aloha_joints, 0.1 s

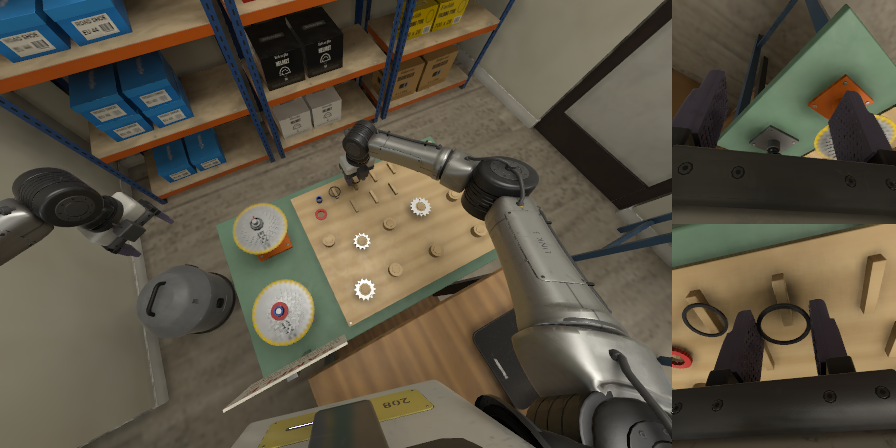R joints 70 25 -89 70 75 -77 33, 610 -152 49, 0 0 -100, 24 -97 0, 40. L joints 96 69 -105 112 88 -80 -93, 460 380 203, 0 0 -100, 70 -71 0, 85. Torso joints 393. Base. Camera 215 -11 688, 35 -7 -93, -19 -98 0
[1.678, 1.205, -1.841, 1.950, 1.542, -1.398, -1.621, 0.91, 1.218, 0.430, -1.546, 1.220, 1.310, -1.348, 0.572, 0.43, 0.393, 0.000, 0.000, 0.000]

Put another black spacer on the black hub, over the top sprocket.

[1.678, 1.205, -1.841, 1.950, 1.542, -1.399, -1.621, 0.91, 1.223, 0.433, -1.544, 1.228, 1.312, -1.356, 0.575, 0.32, 0.393, 0.000, 0.000, 0.000]
